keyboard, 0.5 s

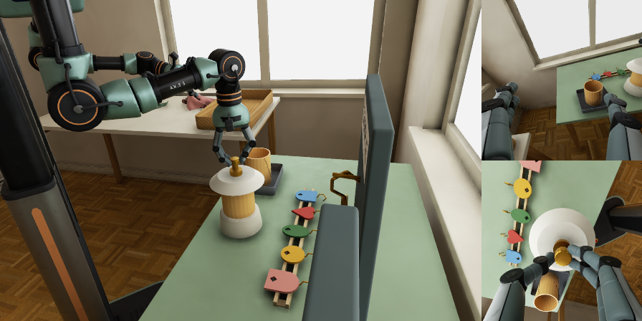R -43 359 737, 0 100 0, -100 0 -4, 17, tips 0 -17 145, 12 17 147, -12 17 147. L -159 254 1163, 91 32 -25, -35 29 -89, 126, tips 0 75 145, 12 -74 147, -12 -74 147. Base. Camera 578, -4 45 89, 100 8 0

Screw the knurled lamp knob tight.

R> a1 s1 e60 x15
